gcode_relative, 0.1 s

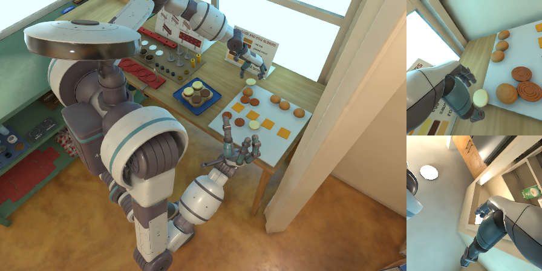R 281 -287 1309, 24 34 91, -17 -91 38, 119, tips 21 -14 152, 30 130 154, 6 130 154. L 812 121 906, -5 3 -100, -78 62 6, 79, tips 22 -8 154, 33 -108 155, 9 -107 154. Base. Camera -77 -603 1998, 32 45 -83, 77 -64 -5

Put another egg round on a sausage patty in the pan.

T2 G91 G1 X0.2 Y-0.1 Z-0.4 A-0.3 B-0.3 C2.5 S72.9
T2 M100 (thumb) 0.0 -1.3 0.0
T2 M100 (index) 0.0 1.0 0.0
T2 M100 (middle) 0.0 1.1 0.0
